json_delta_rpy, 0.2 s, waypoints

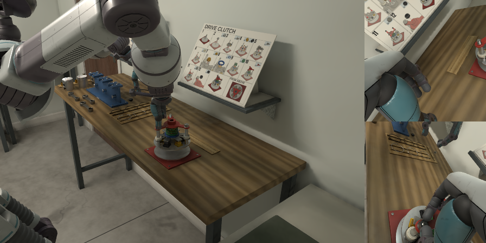R 540 -222 150, 0 0 -100, 61 79 0, 4, tips 23 37 134, 27 68 137, 9 55 79. L 641 50 206, 0 1 -100, -85 52 0, 44, tips 22 -26 153, 33 -90 155, 9 -90 155. Base. Camera -64 -1185 702, 54 73 -42, 80 -60 0

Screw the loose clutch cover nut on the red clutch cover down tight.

{"right": {"position": {"x": 0.4, "y": -0.7, "z": -1.2}, "rotation": {"roll": -0.1, "pitch": 0.0, "yaw": -0.2}, "grip": 0.00, "thumb": {"thumb_x": 5.4, "thumb_y": 26.7, "thumb_z": -15.3}, "index": {"index_x": 6.1, "index_y": -26.6, "index_z": -20.0}, "middle": {"middle_x": 0.0, "middle_y": 0.0, "middle_z": -0.1}}, "left": {"position": {"x": 0.0, "y": 0.1, "z": -0.2}, "thumb": {"thumb_x": 0.2, "thumb_y": -0.1, "thumb_z": 0.0}, "index": {"index_x": 0.0, "index_y": -0.5, "index_z": 0.0}, "middle": {"middle_x": 0.0, "middle_y": -0.1, "middle_z": 0.0}}}
